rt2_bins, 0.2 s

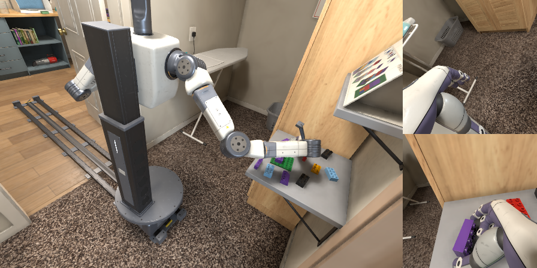R 349 -653 20, 30 64 -71, 91 -42 0, 53, tips 15 1 125, 15 93 125, 6 44 74, -10 40 66, -21 39 59. L 320 300 -11, 0 0 -100, -77 64 0, 96, tips 15 12 123, 21 -106 124, 4 -106 125, -13 -107 122, -28 -104 102. Camera -552 -631 610, 71 37 -60, 53 -85 10

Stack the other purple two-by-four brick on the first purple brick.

0 128 128 128 128 128 128 119 128 130 128 128 125 128 128 128 128 128 128 128 128 128 128 128 128 128 128 128 128 0 128 128 128 128 128 128 128 128 128 128 128 128 128 128 128
